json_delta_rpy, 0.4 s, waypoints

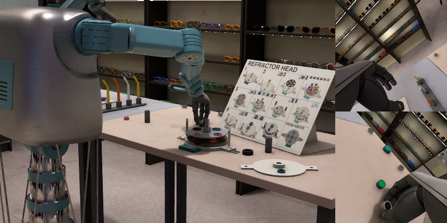R 624 -145 876, 0 0 -100, 98 18 0, 18, tips 15 27 125, 24 60 125, 7 60 126. L 550 347 1195, 0 0 -100, -98 -18 0, 36, tips 15 -21 125, 24 -72 125, 6 -73 125. Base. Camera -882 -1486 1340, 69 70 -21, 71 -70 0

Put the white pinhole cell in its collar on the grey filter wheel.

{"right": {"position": {"x": -0.1, "y": -0.1, "z": 2.0}, "rotation": {"roll": 0.2, "pitch": -0.2, "yaw": -0.4}, "grip": 0.00, "thumb": {"thumb_x": 1.1, "thumb_y": 13.6, "thumb_z": -4.0}, "index": {"index_x": -1.0, "index_y": -6.2, "index_z": -1.8}, "middle": {"middle_x": -1.0, "middle_y": -3.6, "middle_z": -2.2}}, "left": {"rotation": {"roll": -0.1, "pitch": -0.5, "yaw": 0.1}, "thumb": {"thumb_x": -0.3, "thumb_y": 0.2, "thumb_z": 0.0}, "index": {"index_x": 0.0, "index_y": -0.1, "index_z": 0.0}, "middle": {"middle_x": 0.0, "middle_y": 0.8, "middle_z": -0.1}}, "base": {"forward": -0.1, "left": 0.0, "turn_left": 0.0}}
